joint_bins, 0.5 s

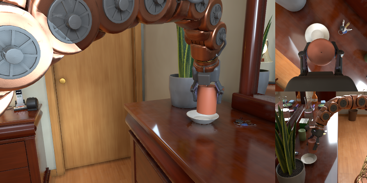R joints 0 16 13 8 -5 22 -23, 781 -207 97, 49 0 -87, 0 -100 0, 59. Torso joints 546. Camera 118 -291 262, 87 44 -21, 45 -89 -2

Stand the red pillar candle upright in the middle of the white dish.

136 142 116 111 151 139 136 131 128
